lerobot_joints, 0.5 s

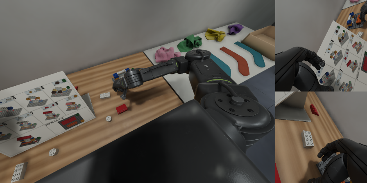R joints 65 46 -89 131 35 -68 60, 411 -60 75, 0 0 -100, 85 53 0, 48, tips 13 8 105, 20 69 106, 6 68 105, -8 34 55, -18 33 50. L joints 120 98 -91 118 107 -80 -10, 381 383 317, 0 0 -100, -83 56 0, 44, tips 13 -11 104, 20 -67 105, 5 -68 106, -9 -34 55, -18 -33 50. Torso joints 666. Base. Camera 113 -29 559, 45 -23 -86, -45 -90 0
{"right_j1.pos": 65.4, "right_j2.pos": 45.9, "right_j3.pos": -88.7, "right_j4.pos": 131.3, "right_j5.pos": 34.6, "right_j6.pos": -68.3, "right_j7.pos": 60.1, "right_grip.pos": 60, "right_thumb_x.pos": 13.0, "right_thumb_y.pos": 7.7, "right_thumb_z.pos": 104.9, "right_index_x.pos": 19.8, "right_index_y.pos": 68.5, "right_index_z.pos": 105.8, "right_middle_x.pos": 5.5, "right_middle_y.pos": 68.0, "right_middle_z.pos": 105.5, "right_ring_x.pos": -8.2, "right_ring_y.pos": 34.2, "right_ring_z.pos": 55.1, "right_little_x.pos": -17.9, "right_little_y.pos": 32.9, "right_little_z.pos": 49.9, "left_j1.pos": 119.5, "left_j2.pos": 98.5, "left_j3.pos": -90.8, "left_j4.pos": 118.2, "left_j5.pos": 107.5, "left_j6.pos": -80.4, "left_j7.pos": -10.4, "left_grip.pos": 55, "left_thumb_x.pos": 12.7, "left_thumb_y.pos": -10.9, "left_thumb_z.pos": 104.2, "left_index_x.pos": 19.8, "left_index_y.pos": -67.0, "left_index_z.pos": 105.3, "left_middle_x.pos": 5.5, "left_middle_y.pos": -67.9, "left_middle_z.pos": 105.6, "left_ring_x.pos": -8.6, "left_ring_y.pos": -34.0, "left_ring_z.pos": 55.3, "left_little_x.pos": -18.2, "left_little_y.pos": -32.9, "left_little_z.pos": 50.0, "t1.pos": 665.5, "forward.pos": 0.0, "left.pos": 0.0, "turn_left.pos": 0.0}

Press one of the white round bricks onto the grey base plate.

{"right_j1.pos": 67.2, "right_j2.pos": 38.0, "right_j3.pos": -92.3, "right_j4.pos": 132.7, "right_j5.pos": 40.4, "right_j6.pos": -62.4, "right_j7.pos": 45.2, "right_grip.pos": 54, "right_thumb_x.pos": 13.0, "right_thumb_y.pos": 11.0, "right_thumb_z.pos": 104.0, "right_index_x.pos": 19.8, "right_index_y.pos": 67.6, "right_index_z.pos": 105.3, "right_middle_x.pos": 5.5, "right_middle_y.pos": 68.0, "right_middle_z.pos": 105.0, "right_ring_x.pos": -8.2, "right_ring_y.pos": 34.1, "right_ring_z.pos": 55.8, "right_little_x.pos": -17.8, "right_little_y.pos": 32.9, "right_little_z.pos": 50.0, "left_j1.pos": 119.5, "left_j2.pos": 98.5, "left_j3.pos": -90.8, "left_j4.pos": 118.2, "left_j5.pos": 107.5, "left_j6.pos": -80.4, "left_j7.pos": -10.4, "left_grip.pos": 55, "left_thumb_x.pos": 12.8, "left_thumb_y.pos": -10.5, "left_thumb_z.pos": 104.2, "left_index_x.pos": 20.2, "left_index_y.pos": -67.5, "left_index_z.pos": 105.4, "left_middle_x.pos": 5.5, "left_middle_y.pos": -67.8, "left_middle_z.pos": 105.6, "left_ring_x.pos": -8.6, "left_ring_y.pos": -34.1, "left_ring_z.pos": 55.0, "left_little_x.pos": -18.0, "left_little_y.pos": -32.9, "left_little_z.pos": 50.1, "t1.pos": 665.5, "forward.pos": 0.0, "left.pos": 0.2, "turn_left.pos": 0.0}
